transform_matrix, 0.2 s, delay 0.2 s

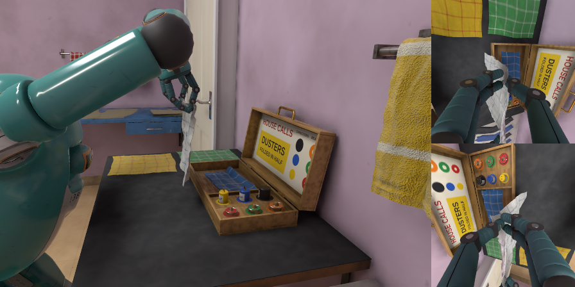R 453 26 297, 35 0 -94, -94 0 -35, 0, tips 0 -6 147, 12 4 147, -12 5 148. L 454 221 295, 34 0 -94, 94 -1 34, 0, tips 0 6 147, 12 -7 148, -12 -7 148. Base. Camera 313 -822 413, 25 94 -25, 97 -25 2
right matrix: -0.004 -0.938 0.347 0.453 -1.000 0.003 -0.003 0.026 0.002 -0.347 -0.938 0.297; gripper: 0.000; thumb: 0.000 -0.006 0.147; index: 0.012 0.004 0.147; middle: -0.012 0.005 0.148
left matrix: 0.011 0.940 0.341 0.454 1.000 -0.013 0.002 0.221 0.006 0.341 -0.940 0.295; gripper: 0.000; thumb: 0.000 0.006 0.147; index: 0.012 -0.007 0.148; middle: -0.012 -0.007 0.148
base: 0.000 0.000 0.000

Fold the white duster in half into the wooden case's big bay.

right matrix: -0.004 -0.938 0.347 0.486 -1.000 0.003 -0.002 0.028 0.001 -0.347 -0.938 0.284; thumb: 0.000 0.003 0.142; index: 0.012 -0.002 0.144; middle: -0.012 -0.003 0.144
left matrix: 0.011 0.940 0.341 0.486 1.000 -0.013 0.002 0.224 0.006 0.341 -0.940 0.286; thumb: 0.000 -0.004 0.143; index: 0.012 0.000 0.144; middle: -0.012 0.002 0.145
